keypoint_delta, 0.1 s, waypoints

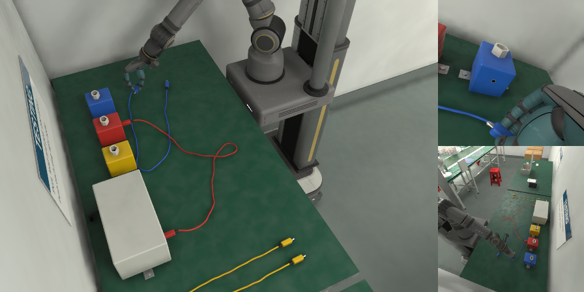R -300 887 1002, -3 97 -24, -99 1 16, 8, tips 11 28 104, 17 48 105, 3 49 105. Base. Camera 940, -1 77 64, 100 1 0

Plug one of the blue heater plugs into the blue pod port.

R502500497479499499497499503t502514495i500491496m501495497 B500500499
